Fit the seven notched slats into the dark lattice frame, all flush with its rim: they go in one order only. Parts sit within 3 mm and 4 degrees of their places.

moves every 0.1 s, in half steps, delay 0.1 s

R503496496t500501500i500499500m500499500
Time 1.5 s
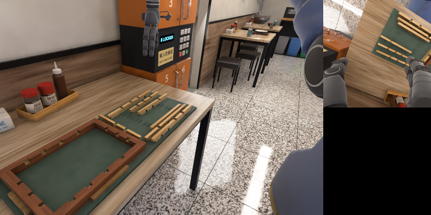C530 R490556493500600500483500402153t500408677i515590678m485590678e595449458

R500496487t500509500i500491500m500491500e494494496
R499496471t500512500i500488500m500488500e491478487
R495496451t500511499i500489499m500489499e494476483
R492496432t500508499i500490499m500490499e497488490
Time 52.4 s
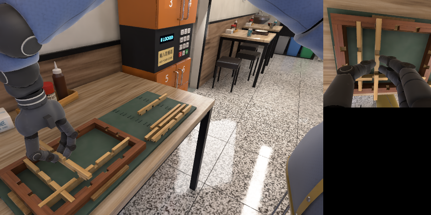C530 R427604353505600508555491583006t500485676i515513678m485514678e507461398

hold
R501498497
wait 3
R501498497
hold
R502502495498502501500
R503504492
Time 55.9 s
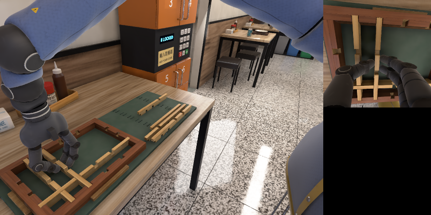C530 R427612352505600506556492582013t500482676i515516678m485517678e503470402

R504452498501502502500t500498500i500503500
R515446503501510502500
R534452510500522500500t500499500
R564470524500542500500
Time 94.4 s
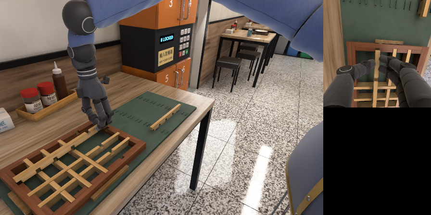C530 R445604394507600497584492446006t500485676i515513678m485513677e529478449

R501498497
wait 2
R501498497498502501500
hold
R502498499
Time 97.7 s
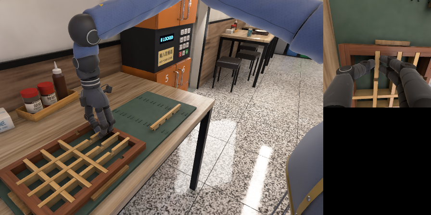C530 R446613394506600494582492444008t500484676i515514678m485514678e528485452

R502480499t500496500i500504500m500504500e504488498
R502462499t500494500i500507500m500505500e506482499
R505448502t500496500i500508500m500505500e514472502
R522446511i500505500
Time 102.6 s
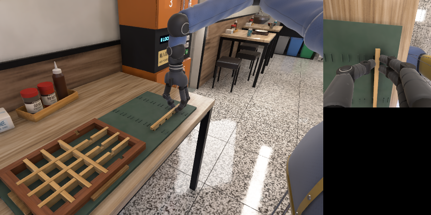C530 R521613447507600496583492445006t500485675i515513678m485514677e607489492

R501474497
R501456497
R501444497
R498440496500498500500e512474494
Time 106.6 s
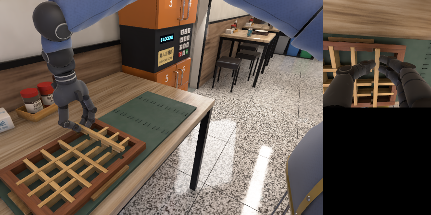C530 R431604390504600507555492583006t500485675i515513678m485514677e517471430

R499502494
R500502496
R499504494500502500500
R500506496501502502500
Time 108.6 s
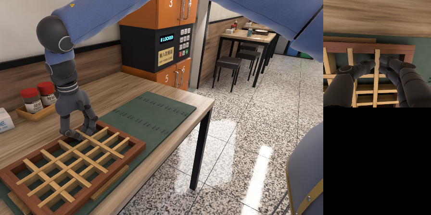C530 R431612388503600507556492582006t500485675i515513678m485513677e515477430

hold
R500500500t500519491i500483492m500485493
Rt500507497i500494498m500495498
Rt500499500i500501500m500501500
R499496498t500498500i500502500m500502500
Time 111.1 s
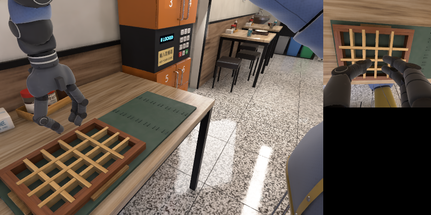C530 R433583364503600506556493582033t500472677i515527678m485526678e516459418

R537460484t500474500i500526500m500526500
R545452479t500474500i500527500m500527500
R548448480t500474500i500527500m500527500
R546448481t500474499i500524499m500527499
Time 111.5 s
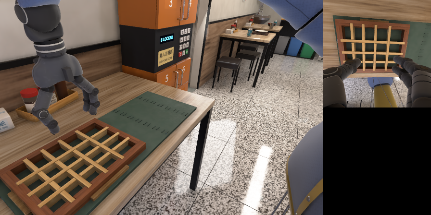C530 R441574361503600507556493582097t500440677i515559679m485559679e521454420

R545450479t500474499i500526499m500524499
R544452480t500481499i500516500m500513500e529458496
R542456481t500491500i500510500m500511500e536442482
R530464485t500497500i500504500e528454481
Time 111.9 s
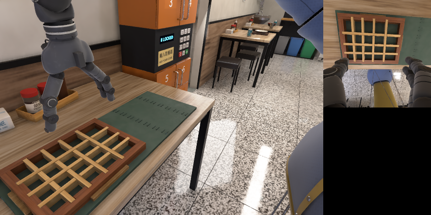C530 R450565358503600507556493582153t500409677i515587678m485586678e527446421

R520478490t500499500e514482493
Re503498501
Rm500499500
hold
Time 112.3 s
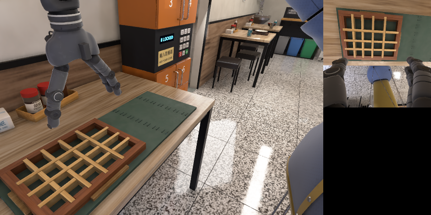C530 R454561356503600507556493582153t500408677i515591678m485591678e532439419

hold
hold
hold
hold
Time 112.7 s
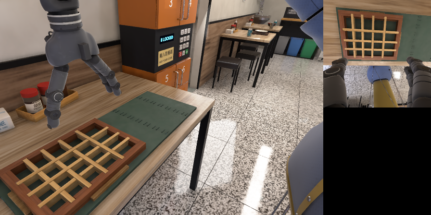C530 R454561356503600506556493582153t500408677i515591678m485590678e532439419

hold
hold
hold
hold
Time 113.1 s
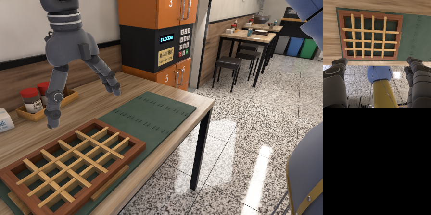C530 R454561356504600506556493582153t500408677i515591678m485590678e532439419

done
